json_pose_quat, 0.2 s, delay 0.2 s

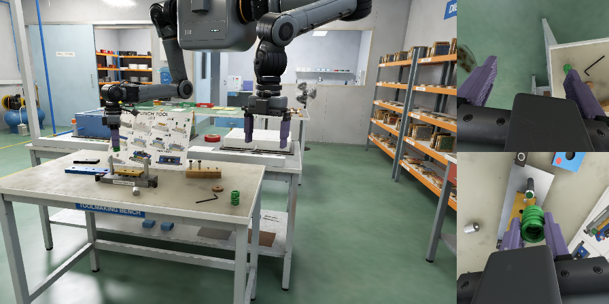R 313 -290 166, 1 0 -100, -66 -75 -1, 31. L 369 424 286, 0 0 -100, 0 -100 0, 94. Base. Camera 1094 742 463, -83 -50 -26, -52 85 2
{"right": {"position": [0.313, -0.290, 0.166], "rotation": [0.002, -0.936, 0.353, -0.003], "gripper": 0.031}, "left": {"position": [0.369, 0.424, 0.286], "rotation": [0.000, 1.000, 0.000, 0.000], "gripper": 0.094}, "base": [0.000, 0.000, 0.000]}

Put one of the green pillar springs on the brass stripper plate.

{"right": {"position": [0.317, -0.294, 0.166], "rotation": [0.000, -0.937, 0.350, -0.003], "gripper": 0.000}}
